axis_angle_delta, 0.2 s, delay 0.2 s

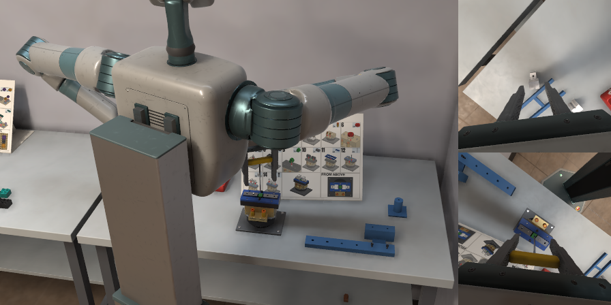R 376 10 1030, 1 0 -100, -75 66 0, 79. L 230 437 914, 0 0 -100, 98 -21 0, 52. Base. Camera -837 -801 2019, 68 52 -52, 59 -81 -4

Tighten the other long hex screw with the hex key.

right position: -1.4 -0.6 -0.1; rotation: -0.01 0.00 1.00 52.3; gripper: 6.9
left position: 0.0 0.0 0.0
base: 0.0 0.0 0.0
